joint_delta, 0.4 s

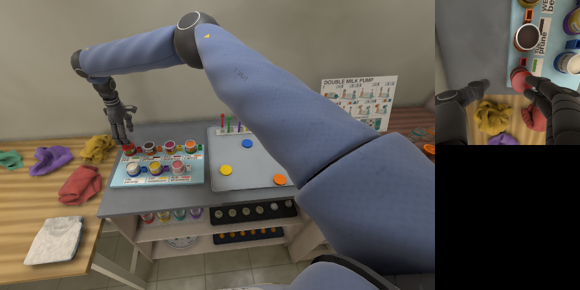R joints 98 -9 -115 56 -72 21 -11, 885 220 100, 0 1 -100, -98 21 0, 70, tips 0 -47 177, 15 45 178, -15 45 178. Torso joints 765. Base. Head -15 46. Camera 136 -22 721, 67 -18 -72, -26 -97 0

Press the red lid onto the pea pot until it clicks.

R486492490475508499487501t500500500i500500500m500500500
